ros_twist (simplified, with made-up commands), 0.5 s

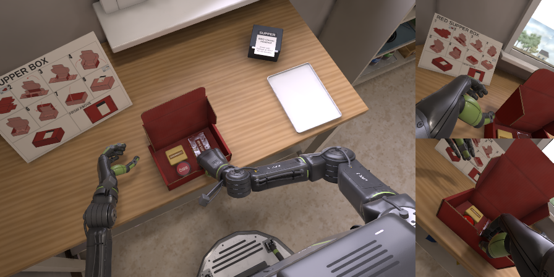R 442 30 838, 15 3 -99, 97 20 15, 0, tips 15 40 124, 20 53 125, 4 51 124, -12 49 120, -28 51 109. L 554 235 940, 36 -78 -51, -91 -42 0, 42, tips 15 -19 125, 21 -75 125, 4 -76 125, -12 -76 121, -28 -78 109. Base. Camera 148 166 1885, 34 -17 -92, -42 -91 1

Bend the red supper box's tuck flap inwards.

right_twist: {linear: {x: 0.000, y: 0.001, z: 0.021}, angular: {x: 0.00, y: 0.00, z: 0.00}}
right_gripper: {position: 0.014}
right_thumb: {thumb_x: -0.002, thumb_y: -0.078, thumb_z: 0.024}
right_index: {index_x: 0.003, index_y: 0.062, index_z: 0.019}
right_middle: {middle_x: -0.002, middle_y: 0.036, middle_z: 0.009}
right_ring: {ring_x: -0.003, ring_y: 0.035, ring_z: 0.005}
right_little: {little_x: 0.000, little_y: 0.025, little_z: 0.000}
left_twist: {linear: {x: -0.065, y: -0.001, z: -0.017}, angular: {x: 0.34, y: -0.16, z: -0.61}}
left_gripper: {position: 0.025}
left_thumb: {thumb_x: 0.000, thumb_y: -0.030, thumb_z: -0.003}
left_index: {index_x: 0.000, index_y: 0.019, index_z: -0.002}
left_middle: {middle_x: 0.000, middle_y: 0.012, middle_z: 0.000}
left_ring: {ring_x: 0.000, ring_y: 0.010, ring_z: 0.000}
left_little: {little_x: 0.000, little_y: 0.010, little_z: 0.000}
cmd_vel: {linear: {x: 0.000, y: 0.000}, angular: {z: 0.000}}
